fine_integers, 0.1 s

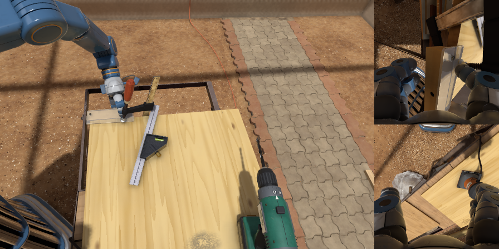R 530 20 1133, 0 0 -100, 0 100 0, 115, tips 0 -72 116, 15 70 117, -15 70 117. L 215 597 827, 63 -41 -66, 55 -36 75, 57, tips 0 40 116, 15 -39 118, -15 -39 118. Camera 675 252 1528, -28 51 -81, 81 58 8
53018,1986,113300,8,-31411,6,11460,0,-7162,11576,1528,7044,11744,-1528,7044,11744,21541,59711,82736,20604,11193,5026,5719,0,4036,11553,1520,-3944,11760,-1521,-3943,11760

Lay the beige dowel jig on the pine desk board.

53048,1976,113304,8,-31413,2,11460,0,-7162,11576,1528,7043,11744,-1528,7043,11744,22364,59122,82715,20604,11179,5009,5811,0,4146,11581,1520,-4001,11807,-1521,-4001,11807
